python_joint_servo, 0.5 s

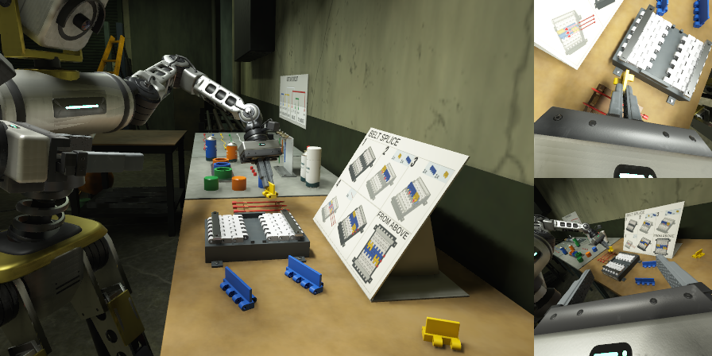R joints -3 43 26 141 -64 69 -27, 304 -155 1127, 29 95 -16, 95 -30 -8, 110. L joints 49 115 -72 119 -52 40 -59, 320 413 951, 42 -39 -82, -69 -72 -1, 4. Torso joints 417. Base. Camera 668 -538 1217, -34 91 -24, 94 35 2
right.servo_j([-0.058, 0.743, 0.456, 2.459, -1.123, 1.197, -0.477])
right.gripper.move(0.110)
left.servo_j([0.847, 2.007, -1.262, 2.077, -0.915, 0.698, -1.033])
left.gripper.move(0.004)
torso.move(0.417)
base.move(0.000, 0.000, 0.000)

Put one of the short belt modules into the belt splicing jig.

left.servo_j([0.777, 1.891, -1.108, 2.247, -1.067, 0.745, -0.923])
left.gripper.move(0.000)
